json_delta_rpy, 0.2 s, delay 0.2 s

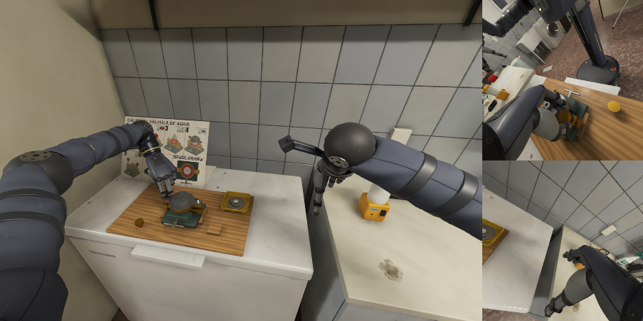R 560 5 222, 0 0 -100, 100 0 0, 96, tips 15 -12 123, 21 106 124, 4 106 125, -13 107 122, -28 104 102. L 494 492 113, 0 0 -100, 38 93 0, 20, tips 15 -29 124, 24 -63 125, 7 -65 125, -11 -43 56, -22 -42 51. Base. Camera 132 36 555, 78 35 -52, 40 -92 0

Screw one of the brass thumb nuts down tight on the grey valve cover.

{"left": {"position": {"x": -0.6, "y": 0.3, "z": 1.2}, "rotation": {"roll": 0.6, "pitch": 0.0, "yaw": 18.1}, "grip": 0.29, "thumb": {"thumb_x": 0.0, "thumb_y": 1.6, "thumb_z": 0.1}, "index": {"index_x": 0.2, "index_y": -1.0, "index_z": 0.1}}}
